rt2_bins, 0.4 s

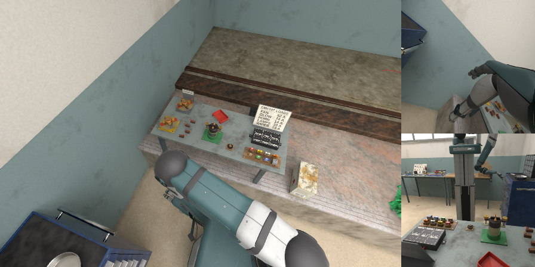R 177 377 203, 13 46 -88, 33 82 48, 96, tips 15 -12 123, 21 106 124, 4 106 125. Base. Camera 11 195 1101, 54 17 -82, 29 -96 0

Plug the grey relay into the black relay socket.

0 127 128 128 128 128 128 0 128 128 128 128 128 128 128 128 128 180 124 98
